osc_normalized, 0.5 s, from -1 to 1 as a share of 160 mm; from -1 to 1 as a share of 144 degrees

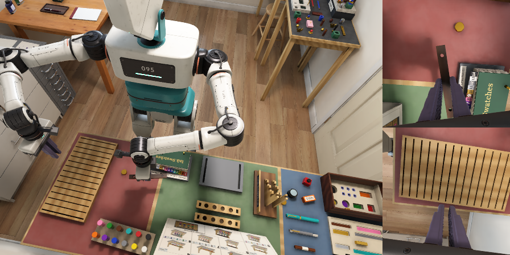R 433 -341 156, 0 0 -100, 100 -5 0, 10. L 439 41 99, 1 0 -100, -98 -21 -1, 17. Base. Camera 743 226 1032, -53 -4 -85, -16 99 5

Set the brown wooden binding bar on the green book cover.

[0.000, 0.000, 0.000, 0.000, 0.000, 0.000, 0.84, -0.694, 0.329, 0.028, -0.001, 0.001, -0.064, 1.00, 0.000, 0.000, 0.000]
